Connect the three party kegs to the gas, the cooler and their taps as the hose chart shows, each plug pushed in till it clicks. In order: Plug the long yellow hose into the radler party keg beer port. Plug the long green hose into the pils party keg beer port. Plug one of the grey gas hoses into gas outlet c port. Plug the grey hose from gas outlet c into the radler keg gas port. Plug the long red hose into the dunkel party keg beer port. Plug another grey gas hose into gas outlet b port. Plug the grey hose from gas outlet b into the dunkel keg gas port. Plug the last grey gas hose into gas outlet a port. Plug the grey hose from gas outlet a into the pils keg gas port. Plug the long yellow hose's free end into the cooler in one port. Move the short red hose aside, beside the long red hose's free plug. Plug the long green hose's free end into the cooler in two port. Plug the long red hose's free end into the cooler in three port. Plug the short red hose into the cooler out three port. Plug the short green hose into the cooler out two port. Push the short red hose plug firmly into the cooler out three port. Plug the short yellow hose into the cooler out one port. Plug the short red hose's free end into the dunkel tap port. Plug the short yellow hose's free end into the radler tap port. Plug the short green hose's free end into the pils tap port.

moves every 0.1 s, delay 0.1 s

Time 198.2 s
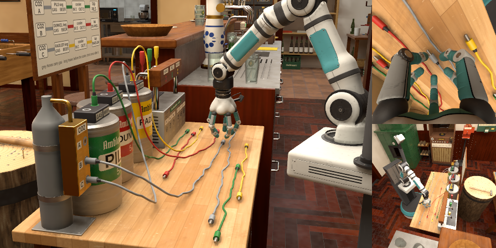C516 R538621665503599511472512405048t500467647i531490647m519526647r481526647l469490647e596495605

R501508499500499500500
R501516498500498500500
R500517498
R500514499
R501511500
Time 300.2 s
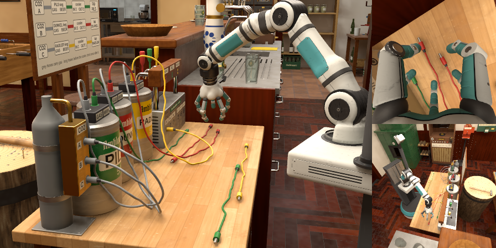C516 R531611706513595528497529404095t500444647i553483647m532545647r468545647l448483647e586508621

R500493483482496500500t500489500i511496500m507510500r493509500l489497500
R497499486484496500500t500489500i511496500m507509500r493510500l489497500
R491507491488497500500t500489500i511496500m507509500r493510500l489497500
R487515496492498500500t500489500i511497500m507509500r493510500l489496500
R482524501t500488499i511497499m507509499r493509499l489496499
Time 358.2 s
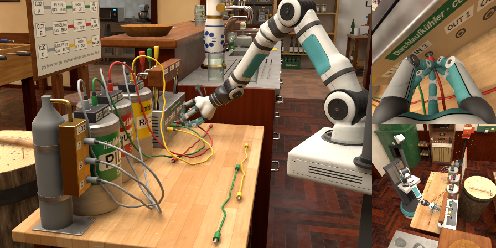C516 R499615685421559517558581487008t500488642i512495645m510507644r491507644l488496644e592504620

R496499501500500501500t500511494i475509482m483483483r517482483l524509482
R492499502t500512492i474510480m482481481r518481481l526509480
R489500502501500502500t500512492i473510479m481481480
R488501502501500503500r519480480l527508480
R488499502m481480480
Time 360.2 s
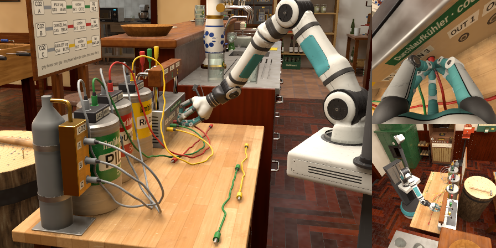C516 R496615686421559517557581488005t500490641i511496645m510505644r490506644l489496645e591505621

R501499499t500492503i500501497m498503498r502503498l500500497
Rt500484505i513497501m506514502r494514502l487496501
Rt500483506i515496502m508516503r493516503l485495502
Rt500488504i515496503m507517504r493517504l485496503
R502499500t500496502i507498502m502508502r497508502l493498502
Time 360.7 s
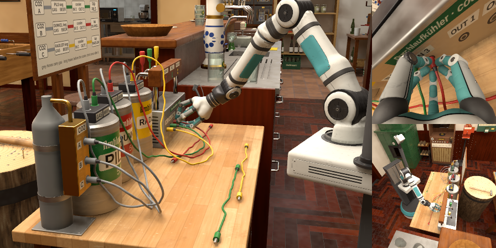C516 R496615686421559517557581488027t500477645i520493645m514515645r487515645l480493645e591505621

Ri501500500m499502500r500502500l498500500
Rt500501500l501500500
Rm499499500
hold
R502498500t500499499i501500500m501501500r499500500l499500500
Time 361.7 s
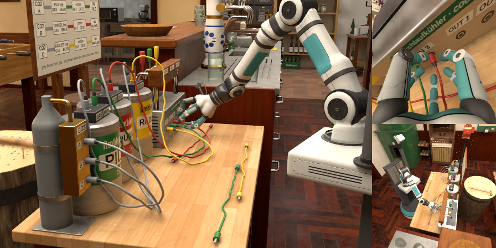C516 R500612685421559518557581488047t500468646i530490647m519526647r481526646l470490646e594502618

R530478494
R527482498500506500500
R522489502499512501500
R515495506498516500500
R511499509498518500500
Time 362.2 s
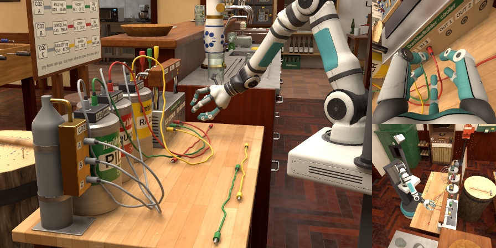C516 R515603684422558524555581482048t500468646i531490647m519526647r481526646l469490646e604494609

R508500511497518499500
R506500512496518497500
R504499514496518496500
R504498515495518495500
R503498514494518495500
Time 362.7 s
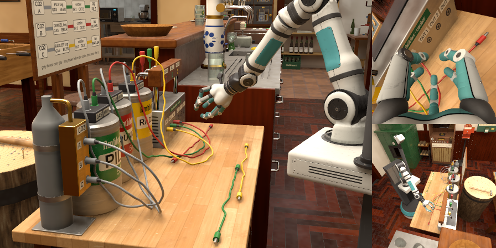C516 R519603691436563545548578460048t500468646i531490647m519526647r481526646l469490646e604493606

R502497515494518494500
R502498514495517494500
R502499514495517494500
R502500513495518495500
R502501514496518495500
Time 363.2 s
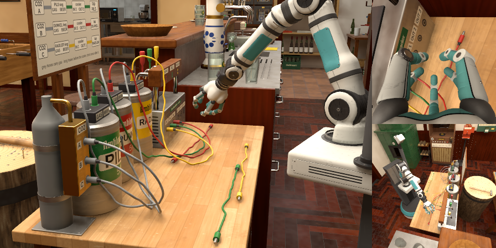C516 R520603699460574554539567437049t500468646i531490647m519526647r481526646l469490646e600494606

R502501514495518496500
R503502515493518496500
R504502515491517497500
R504502515490515498500
R505502516489515499500
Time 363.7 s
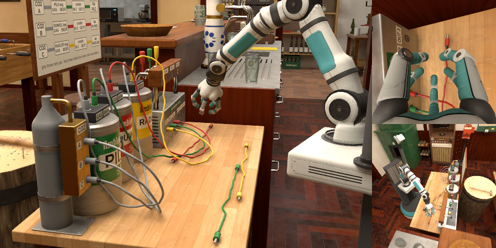C516 R522605706484583554520556420049t500468646i531490647m519526647r481526646l469490646e593499611

R505503516488515499500
R506504516488514499500
R506505516487513500500
R506507516487513500500
R506508515487513500500
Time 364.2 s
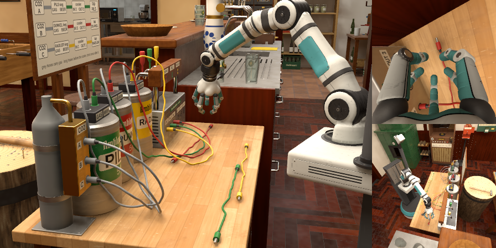C516 R525608715498593536497536407049t500468646i531490647m519526647r481526646l469490646e588507622

R506509514488512500500
R506509512489511501500
R506510510491509501500
R505511508493507501500
R503513505496504500500
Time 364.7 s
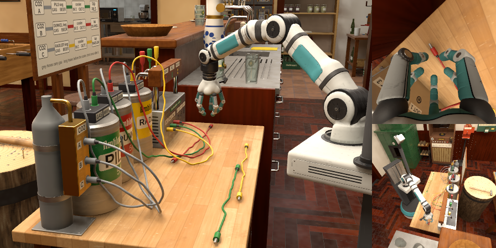C516 R528613721503599515476515404049t500468646i531490647m519526647r481526646l469490646e584520634

R502514503
R501512501
R501508500
hold
R501501500
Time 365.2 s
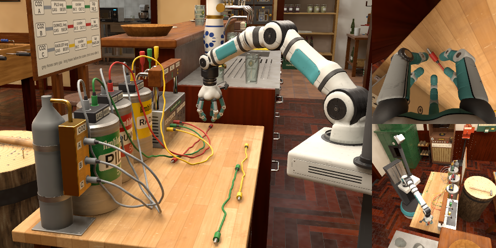C516 R529620723503599511473511404049t500468646i531490647m519526647r481526646l469490646e583524638

hold
hold
hold
R501508499
R501517499
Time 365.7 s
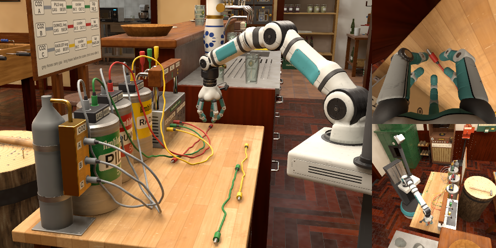C516 R529620723503599511473511404049t500468646i531490647m519526647r481526646l469490646e583525638

R501519499
R501515499
R501511499
R501507499
R501503500
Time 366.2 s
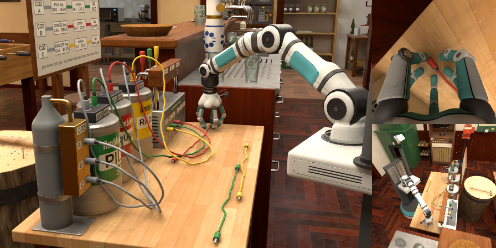C516 R529629723503599511473511404049t500468646i531490647m519526647r481526646l469490646e582528639

R501502499t500501500i499501500m499498500r501499500l501501500
Rt500504500i495502500m497496500r503496500l505502500
Rt500508501i492503500m495493500r505493500l508503500
R500502499500500500500t500511500i490503500m497496500r506492500l510503500
R500503498t500505500i495502500m497496500r503496500l505501500
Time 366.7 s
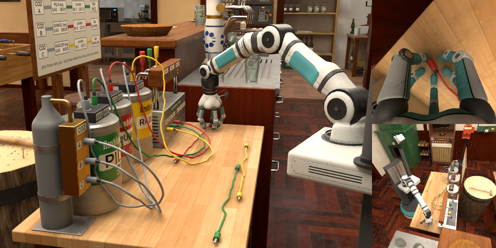C516 R529629723503599512473512405042t500470647i527491647m517523647r483523647l473491647e582528639

R500504497500500500500t500507499i496501500m497496500r503496500l504501500
R501504497501500500500t500504498i497501498m497497498r502497498l503501498
R501504497501500500500t500507497i494502497m496495497r504495497l506502497
R500505497501499499500i494502497m497496497r503495497l506502497
hold
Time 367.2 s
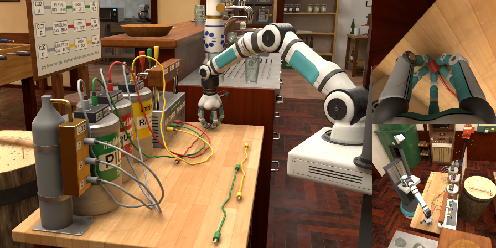C516 R529629723504599515473516405027t500475646i519494645m512517645r488516645l481494645e582526638

R501503498499500500500
R501503498
hold
R501503498500500500500r502498499l499500500
R501503497506500498500t500504499i501499501m500499500r501499500l498500501
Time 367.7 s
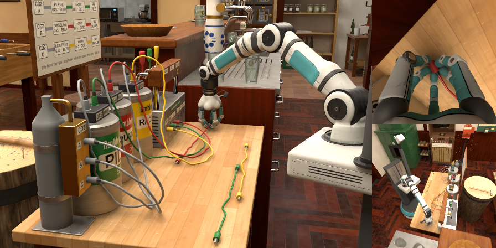C516 R529630723504599516474517405026t500476646i515495644m511516645r489515645l485495644e582526638

R500502495512501496500i502499501l498499501
R500501495515501496500m500500501r500499500l498499501
R500500495516500495500t500503499i502500501m500501500r500501500l498499501
R501500496517500495500i502500501m500502501r500502501
R500500496517500495500
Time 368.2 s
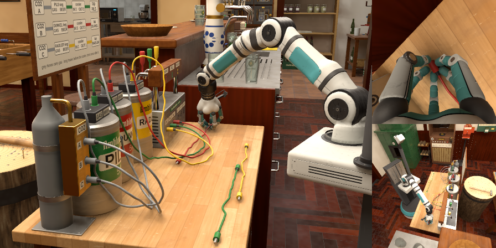C516 R529629722511592537475538411025t500476647i517494645m511515645r488515645l483494645e580521632

R500500496517500495500t500502499
R500501496518500495500l499500501
R500502496518500495500
R500502497516500496500
R501502499510500498500m500502501
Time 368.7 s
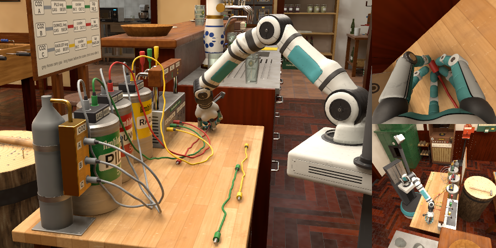C516 R528629721518575564480566428025t500476647i518494645m512515645r489515645l481494646e576519626

R501502500504500499500m501502501r499501501
Rr499502501
R502502501
R502502501501500500500m500503501
Rt500503499i497501498m498500499r501499499l504501498
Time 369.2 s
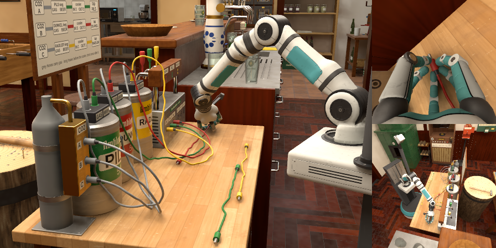C516 R528628720519569570481573434023t500478646i518494645m512514645r489514645l481494646e574520625

Rt500508497i490503495m494494496r505493496l510503495
Rt500512494i484505491m490489492r509488491l517505490
Rt500511494i486504491m490489492r509488491l515505491
Rt500507496
Rt500506497m493492494r508491493
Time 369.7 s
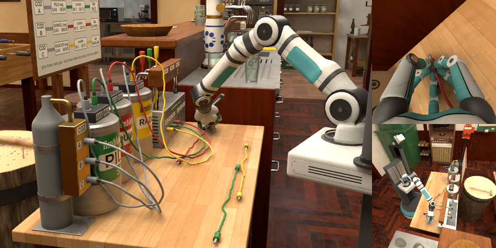C516 R528629721519568570481573434011t500485643i512496643m509510642r491510642l488496643e574520625

Rt500505497i488504493
R501499500
R501497500
R501494500i488505492
R501489500
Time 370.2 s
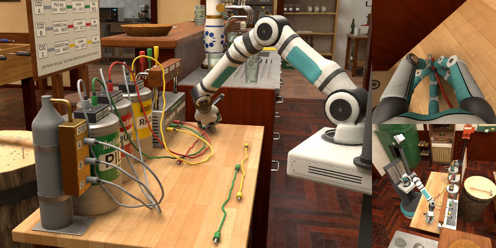C516 R528629721520568570481573434011t500485642i512496643m509510642r491510642l488496643e574520625

R501483500
R501477500t500505498l511505493
R501474500
R501478500
R501488500
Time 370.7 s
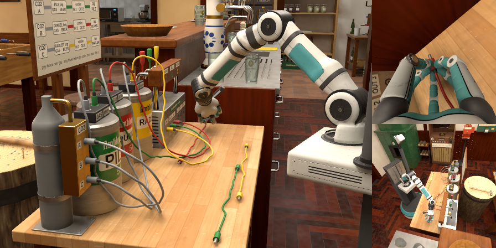C516 R528619721519568571482573434011t500485643i512496643m509510642r491510642l487496643e577515622

hold
R501499500i488505492
hold
R503494502501500500500
R509481507503500499500
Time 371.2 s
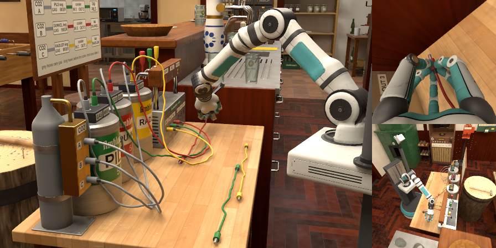C516 R528616721520568570481573434011t500486643i512496643m509510642r491510643l487496643e578514621

R514467511506499498500r509491493
R517458513508499497500m494491494
R518454513508499497500
R517452510508499497500i488506491l511505492
R515450506509499497500m493491493
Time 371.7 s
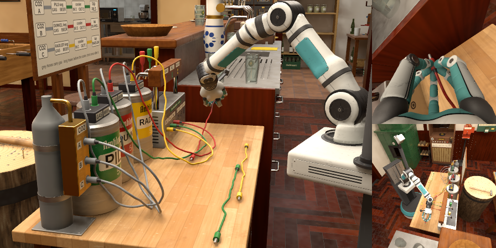C516 R535599727521560578485580442011t500486643i512496643m509510642r492510643l488496643e584507618

R512449501509499497500
R510449498509499497500
R510449496509499497500t500504498l511505493
R510449495509499497500
R510448495509500497500
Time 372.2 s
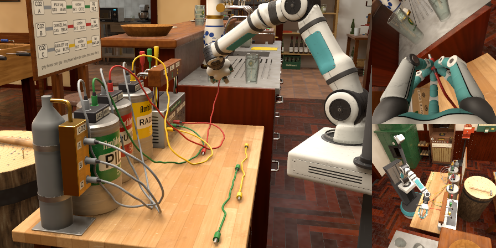C516 R541572727522545587491589456011t500486643i512496642m509510642r492511643l488496642e594498610

R509449495509499497500
R509449494509499497500
R510451493509499498500
R509455494509499498500
R508460495508499498500
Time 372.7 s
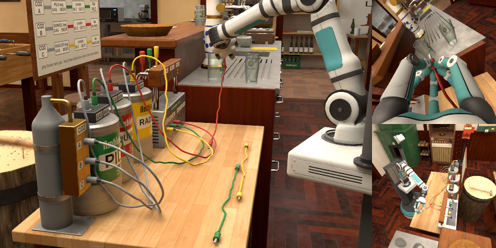C516 R546544725522529593497596471011t500486643i512496642m509510642r492511643l488496643e602492600

R507467496506499498500
R505476497504500499500
R503488499
R501496500501500500500i488506491
hold
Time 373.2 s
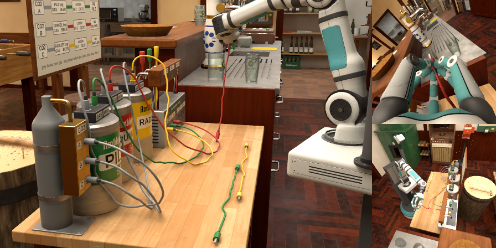C516 R549529723522519596500598481011t500486643i512496642m509510642r492511643l488496643e607489596

Rr509490492
Rt500503498
Ri488507491
hold
hold
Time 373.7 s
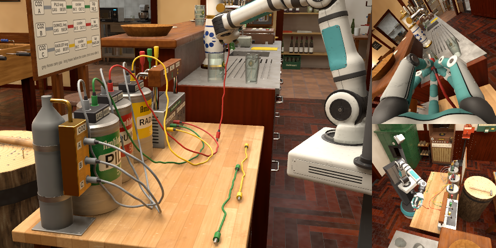C516 R549529723521519596500598481011t500485643i512496642m509510642r492510643l488496643e607489596

hold
hold
hold
hold
hold
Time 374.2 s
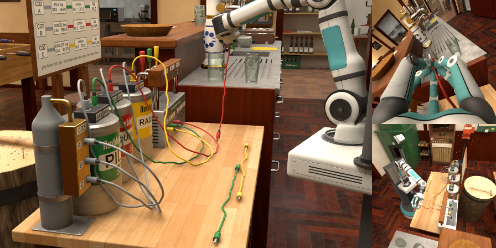C516 R549529723521519596500598481011t500485643i512497642m509510642r492510643l488496643e607489596

R504488487499498498500
R506476472497496496500
R506471459496495495500
R502475453496495495500t500503499
R497483449497495495500
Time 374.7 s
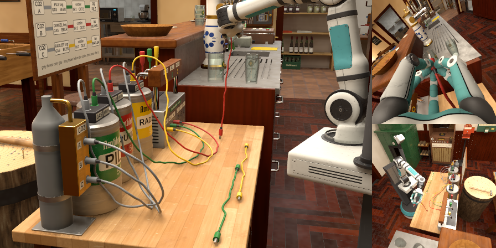C516 R550521712518521596506597478011t500485643i512497642m509510642r492511643l488496643e615487588

R493490448497496496500
R491497447496496496500
R490501446496496497500
R490503446497496497500
R489503446497495497500
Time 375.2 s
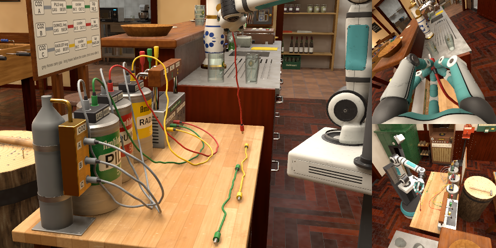C516 R545516684511525596515595473011t500485643i512497642m509510642r492511643l488496643e628485577

R489504447497495497500
R489508451496495497500
R490520474495492495500
R492532501494488494500
R498535526494488495500
